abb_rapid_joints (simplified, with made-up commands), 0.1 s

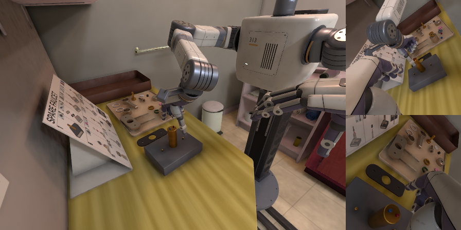R joints 99 -5 -106 66 87 -111 149, 566 7 987, 0 -1 -100, 13 -99 1, 70, tips 15 -11 123, 16 104 124, 6 43 78, -10 40 66, -21 40 60. L joints 57 74 -36 99 128 -78 -51, 480 310 1117, 8 -30 -95, -24 92 -31, 96, tips 15 12 123, 21 -106 124, 4 -106 125, -13 -107 122, -28 -104 102. Torso joints 692. Base. Camera 781 407 1314, -40 -74 -54, -86 51 -6
T_ROB_R: MoveAbsJ [98.9,-5.0,-105.8,66.0,86.7,-111.4,149.2], v10, fine, tool0;
T_ROB_R: g_MoveTo 69.7;
T_ROB_R: Set_thumb [14.7,-10.9,123.2];
T_ROB_R: Set_index [16.3,104.4,124.3];
T_ROB_R: Set_middle [5.9,43.1,78.5];
T_ROB_R: Set_ring [-9.7,40.0,66.0];
T_ROB_R: Set_little [-21.0,39.6,59.7];
T_ROB_L: MoveAbsJ [56.8,73.7,-35.8,98.8,127.8,-78.1,-51.0], v10, fine, tool0;
T_ROB_L: g_MoveTo 96.0;
T_ROB_L: Set_thumb [15.1,12.0,123.1];
T_ROB_L: Set_index [21.1,-105.7,124.2];
T_ROB_L: Set_middle [4.0,-106.2,125.3];
T_ROB_L: Set_ring [-12.5,-106.9,121.5];
T_ROB_L: Set_little [-28.1,-104.4,102.2];
Set_torso [691.7];
Set_base [0.0,0.0,0.0];

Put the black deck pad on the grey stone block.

T_ROB_R: MoveAbsJ [98.9,-5.1,-105.8,65.9,86.7,-111.4,149.2], v10, fine, tool0;
T_ROB_R: g_MoveTo 69.4;
T_ROB_R: Set_thumb [14.8,-11.6,123.2];
T_ROB_R: Set_index [14.6,105.9,123.2];
T_ROB_R: Set_middle [5.8,43.9,74.7];
T_ROB_R: Set_ring [-9.8,40.1,65.6];
T_ROB_R: Set_little [-20.8,39.6,59.7];
